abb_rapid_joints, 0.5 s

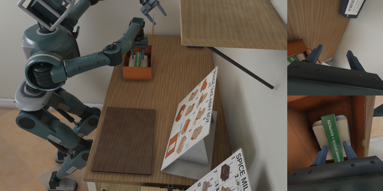R joints 95 -16 -86 53 -88 95 -16, 467 147 75, 0 0 -100, -100 8 0, 48. L joints 119 64 -109 79 -59 55 -95, 605 361 211, 61 -43 -66, 72 -5 70, 75. Torso joints 254. Base. Camera 423 -1293 968, 4 77 -63, 100 -5 1
T_ROB_R: MoveAbsJ [95.1,-15.8,-85.9,53.0,-87.7,95.2,-16.2], vmax, fine, tool0;
T_ROB_R: g_MoveTo 48.1;
T_ROB_L: MoveAbsJ [119.2,64.2,-109.4,78.8,-59.3,54.7,-95.0], vmax, fine, tool0;
T_ROB_L: g_MoveTo 75.2;
Set_torso [253.5];
Set_base [0.0,0.0,0.0];

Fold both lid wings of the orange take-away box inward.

T_ROB_R: MoveAbsJ [109.6,-13.4,-80.7,57.7,-86.9,101.4,-14.1], vmax, fine, tool0;
T_ROB_R: g_MoveTo 51.1;
